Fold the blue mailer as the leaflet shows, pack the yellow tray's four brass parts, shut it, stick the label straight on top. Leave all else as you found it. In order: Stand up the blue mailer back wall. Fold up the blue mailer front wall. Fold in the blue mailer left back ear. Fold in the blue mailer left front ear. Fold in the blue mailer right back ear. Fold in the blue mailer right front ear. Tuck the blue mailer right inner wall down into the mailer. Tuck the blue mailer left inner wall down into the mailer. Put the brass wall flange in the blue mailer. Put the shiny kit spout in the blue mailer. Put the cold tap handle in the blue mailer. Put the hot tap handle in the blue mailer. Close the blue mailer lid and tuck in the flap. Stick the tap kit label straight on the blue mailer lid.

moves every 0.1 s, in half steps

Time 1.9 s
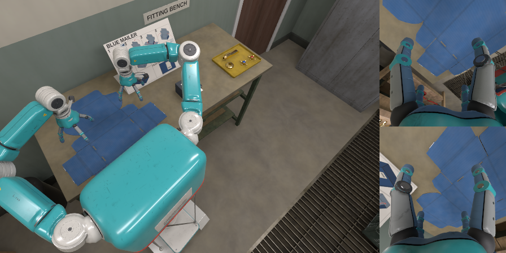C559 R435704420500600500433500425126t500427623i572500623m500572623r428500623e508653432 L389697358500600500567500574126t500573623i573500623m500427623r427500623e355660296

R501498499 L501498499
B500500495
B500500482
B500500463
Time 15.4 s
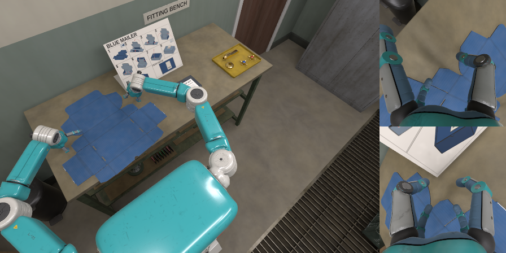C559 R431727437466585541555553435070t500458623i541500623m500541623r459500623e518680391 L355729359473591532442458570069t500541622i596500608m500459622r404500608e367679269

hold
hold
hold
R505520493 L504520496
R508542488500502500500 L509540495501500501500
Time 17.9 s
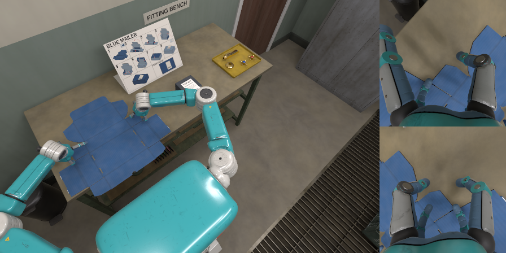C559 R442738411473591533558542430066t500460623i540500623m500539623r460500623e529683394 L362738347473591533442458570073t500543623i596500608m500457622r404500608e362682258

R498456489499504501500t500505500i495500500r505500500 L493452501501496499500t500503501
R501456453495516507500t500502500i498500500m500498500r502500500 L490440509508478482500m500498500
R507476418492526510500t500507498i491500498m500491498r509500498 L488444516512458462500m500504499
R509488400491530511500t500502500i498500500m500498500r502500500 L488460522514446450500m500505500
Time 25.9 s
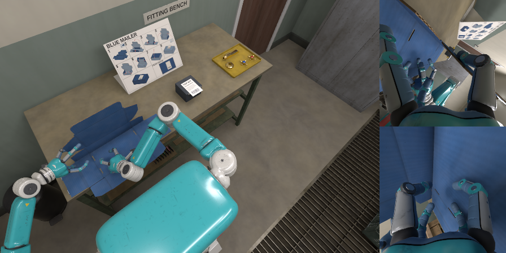C559 R415736341431553548490560420055t500465623i533500623m500534623r466500623e489686374 L388714338551538577423480561076t500544623i596500608m500455623r404500608e365718227

Ri523500501 L430476536461478457500
Rt500499500i524500501m500522501r499500500 L420484516456472470500t500497500m500502500
R504498504496502496500t500491500i534500498m500531498r490500500 L443488487453480496500t500498500m500510492
R507476510491502490500t500482500i545500494m500542494r482500500 L483488461451496523500m500512490
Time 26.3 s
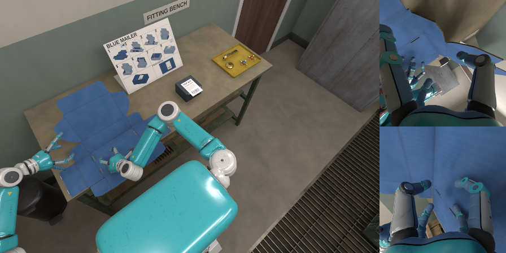C559 R415735341432555548491559419072t500460624i544500624m500545624r461500623e489685374 L374712338546556569414509550067t500543623i596500608m500462619r404500608e360707233

R514470525480508478500i543500491m500540492 L515486446450508537500m500512489
R524478541466514463500i533500490m500528492 L528486439453514543500m500511494
R526486552457516453500i519500492m500505498 L531488439451516544500t500493498i499500501m500503500r501500501
R523486555453516451500i496500501m500483505 L533490441451516544500t500498499i501500500m500500501r499500500
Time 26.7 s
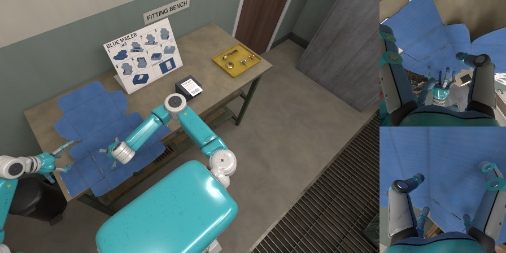C559 R419732349452579539496542409116t500447623i580500616m500576617r448500623e496679379 L379710327531585543416503555055t500541622i596500608m500472612r404500608e357690236

R523486555454516453500i478500507m500478506 L535490441453516543500t500495495m500503499
R523488552454516453500i475500507m500482504 L537490439453516543500t500492491
R520498552457514455500i482500504 L543492440451516542500t500487491e510434547
R517512552462512461500t500501500e497508497 L551498437451512542500t500491496i499500501m500509496r501500500e516420545
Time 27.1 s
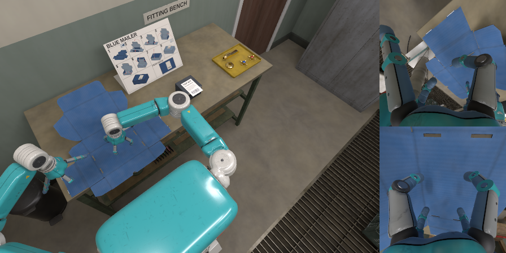C559 R424731362491599508494508400094t500447623i556500623m500554623r448500623e499678381 L387709311500600502424499565040t500528613i595500609m500475611r405500609e358676245

R515528543476508473500i496500501e493522495 L565512441462504532500t500505502i500500499m500501500r500500499e521420538
R508542530489504488500 L579528447473496521500t500503500i501500499e522434536
R502542517497502497500 L587540459490486509500t500500497r497500497e518458532
R501534507t500499500 L591548472500480500500t500496497e513490535
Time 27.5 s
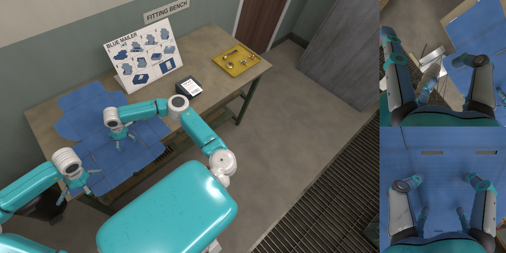C559 R426740368500600500491500400092t500448623i553500623m500553623r448500623e498683381 L404716301487598486421498561040t500530612i594500610m500476611r408500612e363662253

R500526500 L590552477506476495500t500496498e510512537
R500524500 L589552479509474492500t500498500
R503524500 L589552479509474492500t500497500i502500498r497500497
R503524500i498500501 L586552481509476492500e517542552
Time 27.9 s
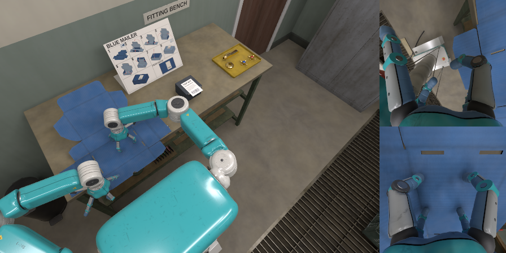C559 R426741368500600500491500400093t500447623i554500622m500553623r448500623e497685381 L423728296494599490411499545037t500526611i595500610m500476611r408500612e365666262

L571552489507480493500e519546550
Rm500499501 L548550497504484496500r494500495e517542539
Ri497500502 L527548503501488499500i503500497e511536527
Rt500501500r499500501 L514544506501492499500r497500497e508536517
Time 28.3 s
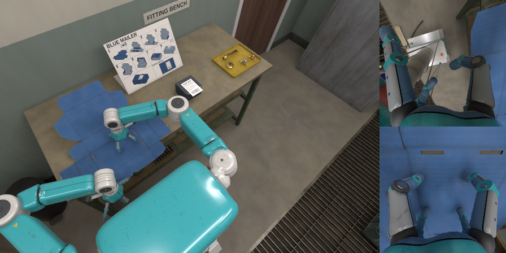C559 R426741368500600500491500400093t500447623i554500622m500553623r448500623e497684381 L433738295496600492407499536036t500525611i594500610m500476611r405500610e369675271

L505530506r498500498
Ri496500502m500498501 L500512503i502500498
Lr498500498
Lr497500497
Ri495500502
Rr498500500 Li503500497
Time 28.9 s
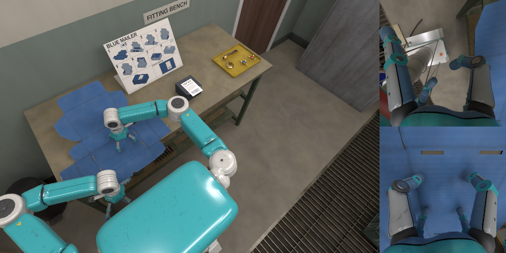C559 R426741368500600500491500400092t500448623i554500623m500553623r448500623e497685381 L433742295497600492406500535036t500525611i594500611m500476611r406500610e369678272

Lr498500498
L498500504i502500498
Ri494500502
Rt500499500
Rm500497500 L499498501
Li502500498
Ri493500502 L499506501
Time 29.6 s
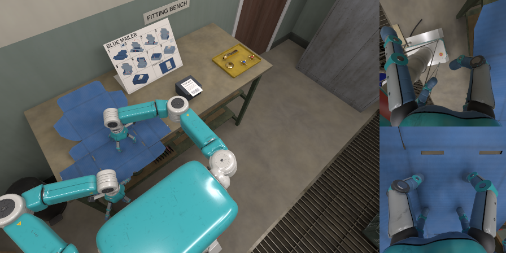C559 R426741368501600500491500400093t500447623i554500623m500553623r448500623e497685381 L433742296497600492406500535036t500525611i593500611m500476611r406500611e369678272

L501528501r497500497
L503546506499498499500i502500498
L499548517r498500498
Ri493500502 L496532528497500500500i502500498
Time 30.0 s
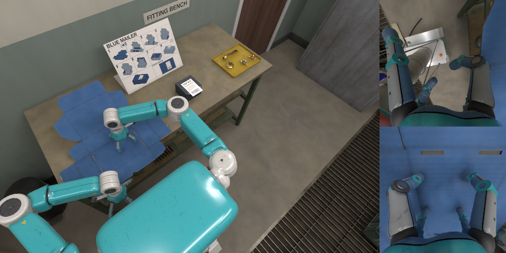C559 R426741368501600500491500400093t500447623i554500623m500553623r447500623e497685381 L433749297497600492406500534036t500525611i592500612m500476611r406500611e369684272

L493498528496500501500i504500496
L490470525493500504500r498500498
Ri493500502 L485452522488504505500r497500497
L482444519487508506500
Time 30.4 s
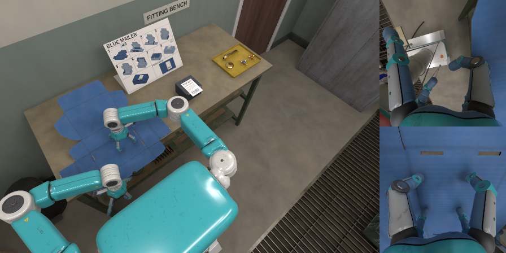C559 R426741368501600500491500400092t500447623i553500623m500552623r446500623e497685381 L432748300496599487406500535034t500523611i592500612m500476611r410500614e371682275

L478440523485510508500t500503501r493500494
Rm500499501 L475444523484512506500t500505502r492500493
Rr501500501 L470446527485516508500t500506502r492500492
L467450530485520508500r492500492
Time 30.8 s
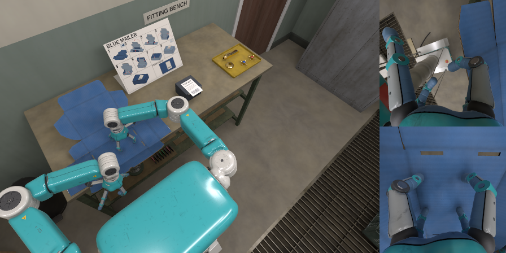C559 R426741368501600500491500400091t500447623i552500623m500552623r446500623e497685381 L429737302489597477410500543032t500521610i592500612m500476611r408500612e374674278

Rm500500501 L466454531487522506500t500506502r493500493e514464509
Rt500501500r502500501 L465458529490524507500t500501500e513454505
Ri495500502 L463464531491526505500t500498500r493500492e514450503
Rm500501500r502500500 L460470534496526504500r493500493e513452499
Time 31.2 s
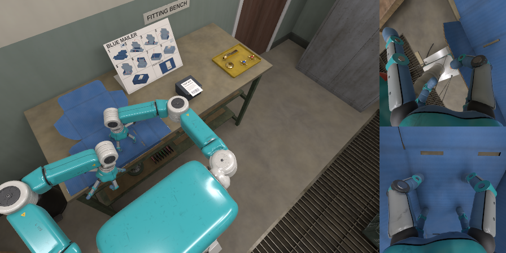C559 R426741368501600500491500400091t500447623i552500623m500551623r446500623e497685381 L421728308479593471420500559038t500527612i592500612m500476611r406500610e377665280

L457476536499524501500r493500493e509458495
Rr503500500 L457480539500522500500r494500493
L456486540503520500500r497500495
Ri495500501m500502500 L457492542504514499500r497500495
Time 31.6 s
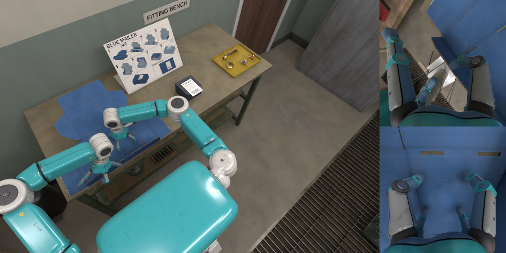C559 R426741368501600500491500400091t500448623i552500623m500551623r446500623e497685380 L412724317472593474434501575036t500525612i592500612m500476611r402500607e378660279

L458502540504506496500r497500495
Ri496500501r504500500 L461510541504500496500r497500496
L466518539r498500496
Rm500503501 L476516527r498500496
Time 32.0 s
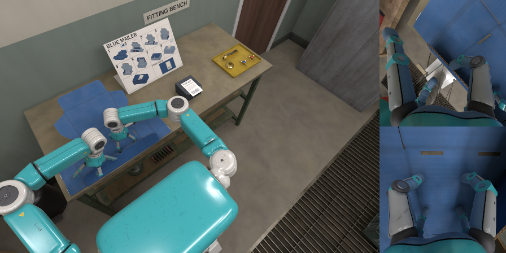C559 R426741368501600500491500400091t500448623i552500623m500551623r446500623e497685381 L404726325473594477437501578036t500525612i592500612m500476611r401500606e377663279

Rr504500501 L499498499r498500495
Rm500503500 L524484467r498500495
L547484441498498504500r497500495
Ri496500502m500504500r505500501 L547496424494498508500r497500495
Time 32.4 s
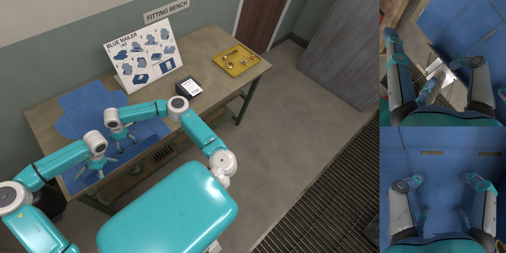C559 R426741368501600500491500400091t500448623i553500623m500552623r447500623e497685381 L408725319473593477436500577036t500525612i592500612m500476611r401500606e376661278

L525514415494498508500r497500494
L493524412r500500499
L459522416500498497500r502500502
Rm500503500 L433516423505498493500r503500503
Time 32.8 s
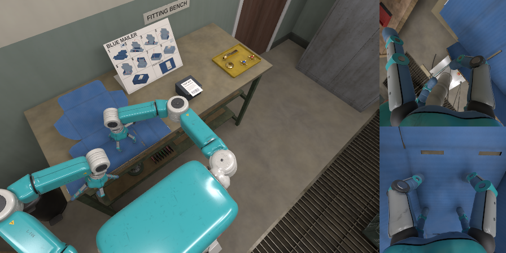C559 R426741368501600500491500400092t500448623i553500623m500553623r447500623e497685381 L410729303470592475436500577036t500525612i592500612m500476611r402500606e370662269

L420516430509500489500
L418520434511500485500r499500499e449508360
L418526439515500481500e459514342
Ri495500502 L420528445518500478500
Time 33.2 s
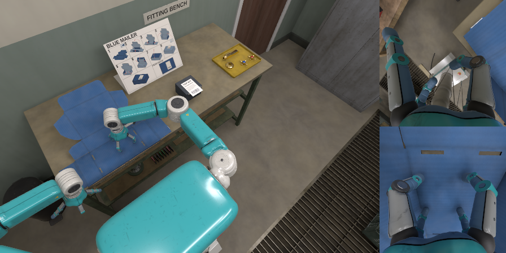C559 R426741368501600500491500400092t500448623i553500623m500553623r447500623e497685380 L393733288479596482435500576036t500525612i592500612m500476611r405500610e359664239

Rm500502500r504500500 L434524457517500480500
L453516472512500486500
L475506487506500495500
hold
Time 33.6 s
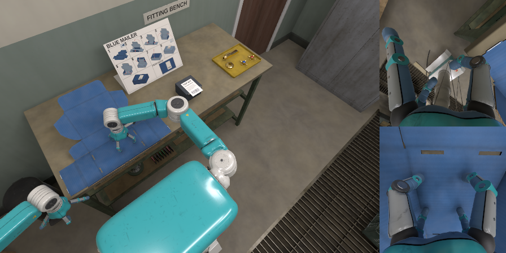C559 R426741368501600500491500400092t500448623i553500623m500554623r447500623e497685380 L381738280492599493436500576036t500525612i592500612m500476611r405500610e359666219

Ri494500502m500501500
hold
hold
Rr504500501
L501500501
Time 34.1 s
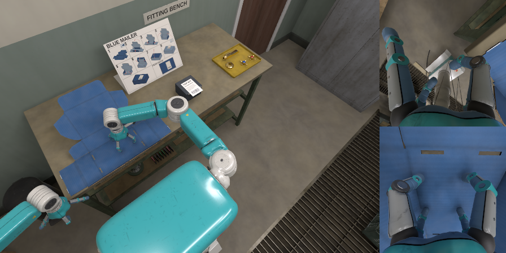C559 R426741368501600500491500400092t500448623i553500623m500554623r447500623e497685380 L381738280491599493436500576036t500525612i592500612m500476611r405500610e359666219

L501500501499500499500
L501500501
Rm500500501
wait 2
R503516497m500499500
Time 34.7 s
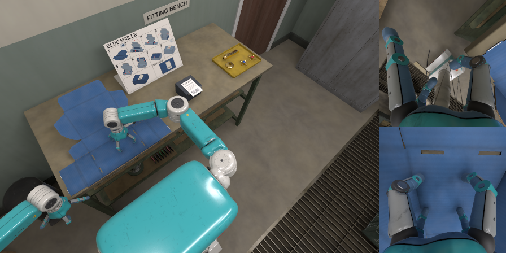C559 R426741368501600500491500400092t500448623i553500623m500553623r447500623e497685380 L381738280492599493436501576036t500525612i592500612m500476611r405500610e359666219

R504504499
R503496489i494500501
R501492475 L501498499
R501492448r499500500
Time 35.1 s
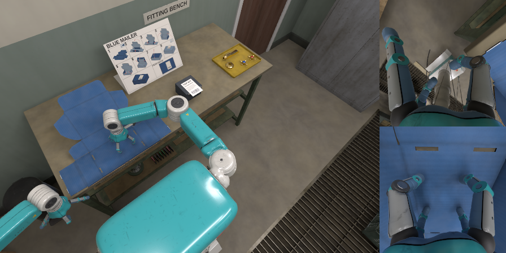C559 R426740364500600500491500400092t500448623i548500624m500553623r451500624e497684381 L381738280492599492436501576036t500525612i592500612m500476611r405500610e359666219

R504496424501502501500i502500499r497500500
R507500421500502500500i505500499 L487492509
R512500433 L469482525498500504500
R520500447r499500499 L450474546497500506500
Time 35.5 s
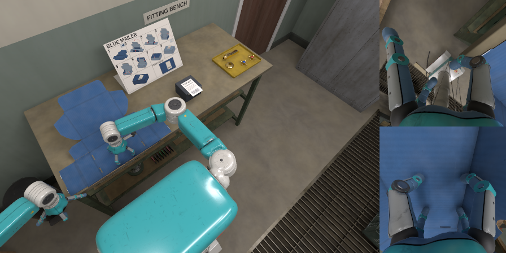C559 R428741349500600501490501400091t500448623i552500624m500552623r448500624e495685379 L377736284490599492436500577036t500525612i592500612m500476611r405500610e359666221

R528500456e507496505 L435470559494502505500
R530500462 L430476569
R530498465m500501500 L431486576
R519498488 L435498580
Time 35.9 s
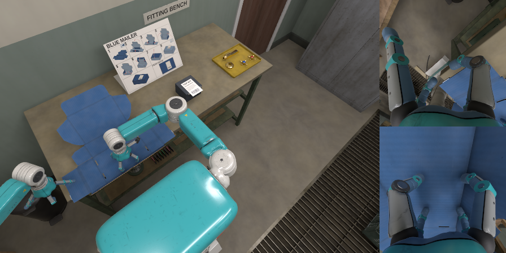C559 R433741342500600501490501400091t500448623i552500623m500552623r448500623e496684380 L363732297489599489436501577036t500525612i592500612m500476611r405500610e358666232

R502496520 L441506586
R489496545 L444514587501500499500
R488496552 L444516587e516518583
R491502538 L451514574501500499500e518518573
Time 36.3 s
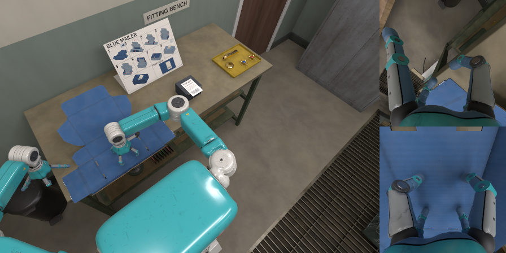C559 R432740351500600500490500400091t500448623i552500623m500552623r447500623e498684381 L348736318489599490436501577036t500525612i592500612m500476611r405500610e360671250

R495510518 L463508558503500500500
R498516504 L477506531
R501524501
R501526501
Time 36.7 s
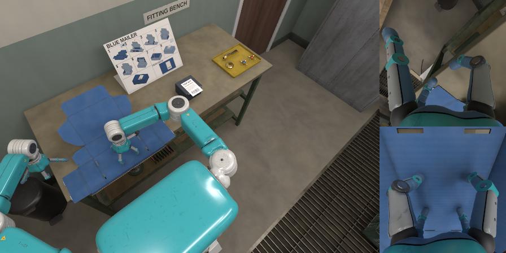C559 R431741352500600500490500400092t500448623i554500622m500553623r447500623e498685381 L345736324489599491437500577036t500525612i592500612m500476611r405500610e363674258

L500498500
Rt500499500i498500501r500500501
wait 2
Ri497500501
Ri497500502
L496498501
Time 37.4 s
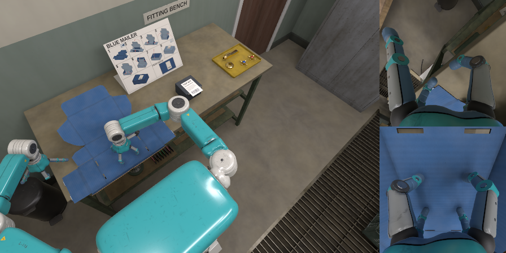C559 R431741352500600500490500400092t500448623i554500622m500553623r447500623e498685381 L345736324489599491436500577036t500525612i592500612m500476611r405500610e362674258

hold
Ri496500502
Rr499500501
Ri495500502
Rm500500501 L504502507500500497500
R504524502i494500502 L517506522505500493500
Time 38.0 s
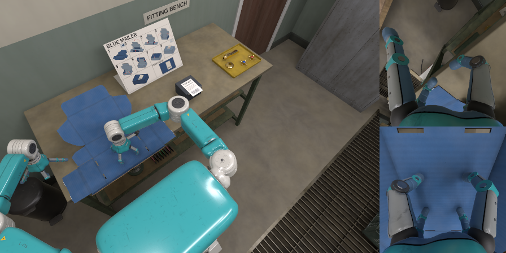C559 R431741352500600500490500400093t500447623i554500623m500553623r448500623e498685381 L344736324489599491436500577036t500525612i592500612m500476611r405500610e363674259

R503522503r498500501 L530512533508500490500
L534522534506500492500
L531526523504500496500
Ri493500502 L531514499
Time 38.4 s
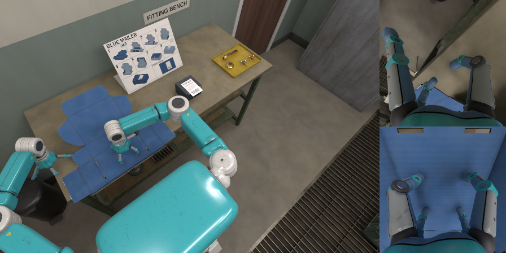C559 R431741352500600500490500400093t500447623i554500623m500553624r448500623e498685381 L351741331495600495437500577036t500525612i592500612m500476611r405500610e364677262

L530496473
L529484463r499500499
Ri492500502 L530480465
Rr497500501 L535476473
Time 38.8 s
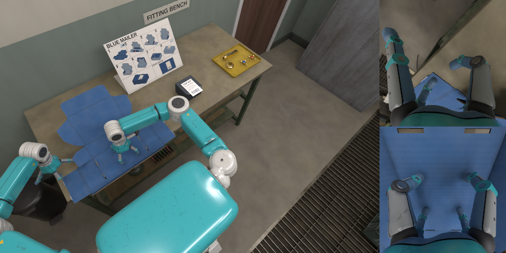C559 R431741352500600500490500400093t500447623i554500623m500553624r448500623e498685381 L358739324495600496436500577036t500525612i592500612m500476611r406500610e361674255

Rm500500499 L540472482
L543472494
Ri491500501r497500500 L542474502r497500497
L545476511
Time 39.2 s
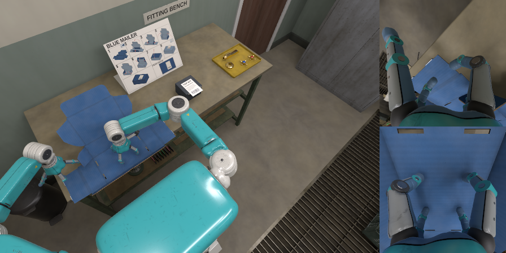C559 R431741352500600500490500400092t500447623i554500623m500553623r448500623e498685381 L367734322495600496436500577036t500525612i592500612m500476611r407500611e361671253

L546480521
R501522501 L541486530
L535492538r495500495
L528500542r494500494
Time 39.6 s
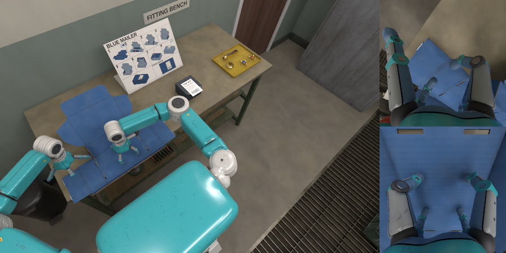C559 R431741352501600500490500400093t500447623i553500623m500553623r447500623e498685381 L376731327495600496436500577036t500525612i592500612m500476611r408500612e363670259

Ri491500501 L523508544
L518512543r494500493
L510510532r494500493
L494496497499500501500r494500493
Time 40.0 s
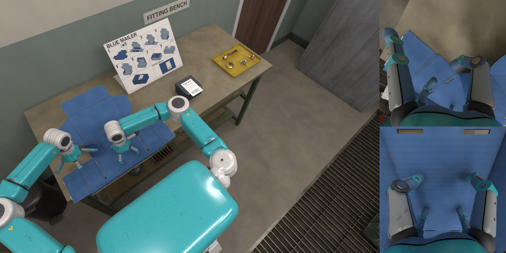C559 R432741352500600500490500400093t500447623i553500623m500553623r447500623e498685381 L380732335495600496436500577036t500525612i592500612m500476611r406500610e367672268

L472484460497500503500r494500493
L446484438497500506500r494500493e474480442
L433492429495500507500r493500491e473482432
Ri490500502 L436496418494496508500r497500497e475486428
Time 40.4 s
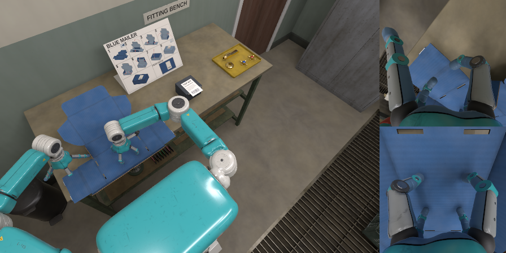C559 R432741352500600500490500400093t500447623i553500623m500553623r447500623e498685381 L371730324492599493437500577036t500525612i592500612m500476611r402500607e363669257

L453500410491496508500i502500498r499500500e478488423
Rr499500501 L488504403493498507500r501500501e483488421
L520506403i504500496r502500502
L540508404499502501500
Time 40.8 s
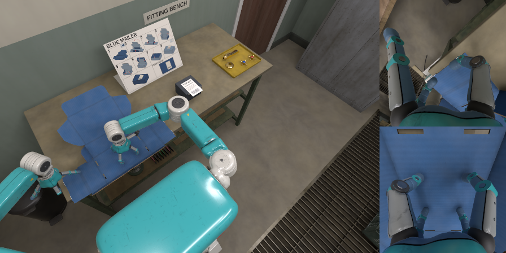C559 R431741352501600500490500400093t500447623i554500623m500553623r447500623e498685381 L367731303487599489435500576036t500525612i591500613m500476611r402500607e359666239

L550512406500504500500
L557512411503504497500
Ri489500502 L561514418505502493500
L563516432506500492500
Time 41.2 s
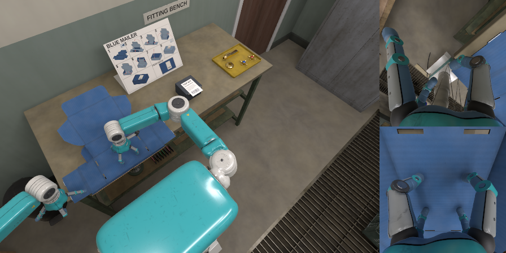C559 R431741352501600500490500400093t500447623i553500623m500553623r447500623e498685381 L380734284489599492437500577036t500525612i592500612m500476611r403500608e359665223

L559520455505500490500e504498469
L550526492503500492500
Ri489500501 L536528522503500494500
L514522533502500496500
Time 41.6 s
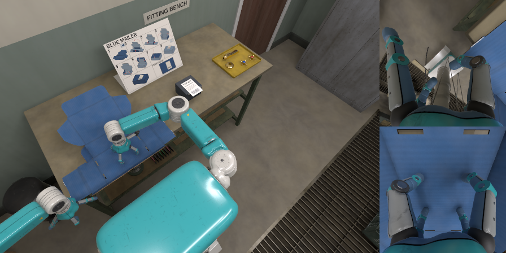C559 R432741352501600500490500400093t500447623i553500623m500553623r447500623e498685381 L391739280494600495437500577036t500525612i592500612m500476611r403500608e358667223

L494508535
L481492536
L474482540r499500499
L477480543
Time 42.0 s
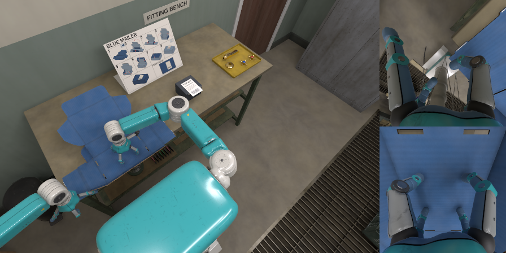C559 R432741352501600500490500400093t500447623i553500623m500553623r447500623e498685381 L388739288495600495437501577036t500525612i592500612m500476611r403500608e358668228

L484480547
L495480551
L503482551
L515484549r499500499
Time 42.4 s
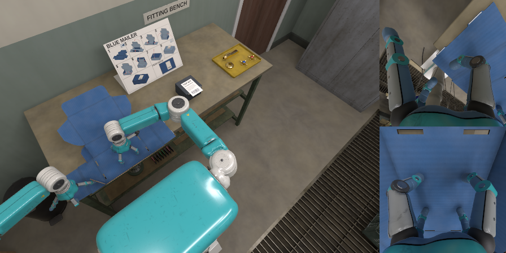C559 R432741352501600500490500400093t500447623i553500623m500553623r447500623e498685381 L386735298495600495437500578036t500525612i592500612m500476611r404500609e358667237

Rr500500501 L522484545
L534486540r499500499
L541490533e509490543
L547496522
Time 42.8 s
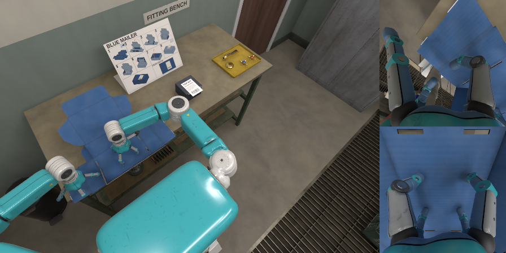C559 R431741352500600500490500400093t500447623i553500623m500553623r447500623e498685381 L392732306495600495437500577036t500525612i592500612m500476611r406500611e360666247

Rr500500501 L547502514
Ri488500501r501500500 L548506508501500499500
L534504504r497500497
L492496497499500501500r497500496
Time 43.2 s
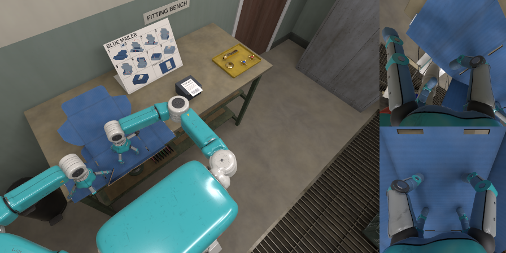C559 R432741352501600500490500400093t500447623i553500623m500553623r447500623e498685381 L402733308495600496437500577036t500525612i592500612m500476611r406500611e362667254

L451488485497500503500r497500496
L425490462496500504500r496500496
L421494440494496505500r496500495
L433498420494486505500r496500496
